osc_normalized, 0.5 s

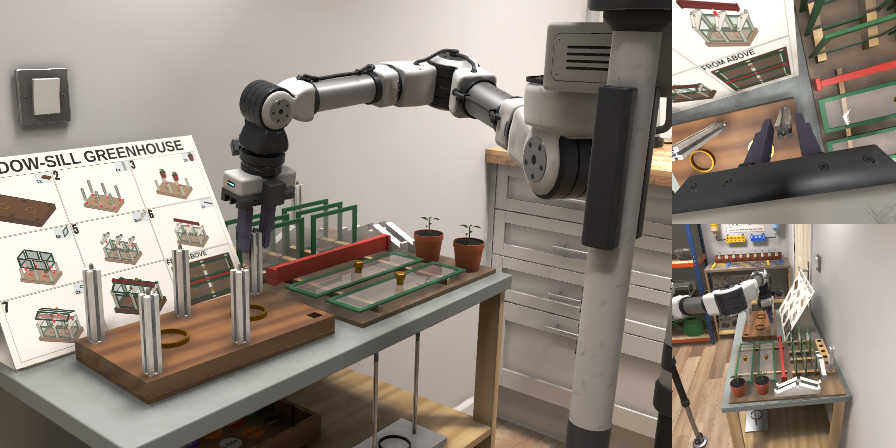R 680 179 119, 18 -2 -98, -5 -100 1, 30. Base. Camera -202 957 446, 65 -72 -25, -74 -67 1

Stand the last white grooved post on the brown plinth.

[0.006, 0.001, 0.124, 0.000, 0.000, 0.000, 0.45, 0.000, 0.000, 0.000]
